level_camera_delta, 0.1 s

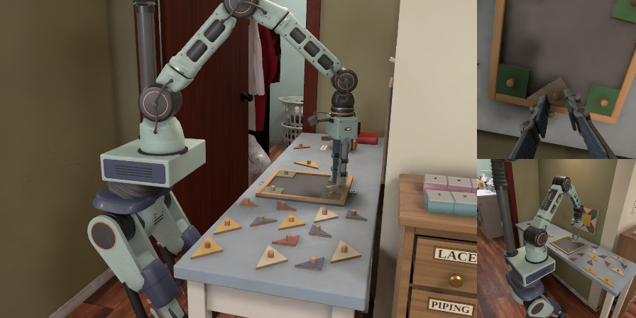R 292 416 1305, 0 100 0, -16 0 99, 28. Base. Camera 461, 0 27 96, 100 0 0

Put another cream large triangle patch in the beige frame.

R498485487
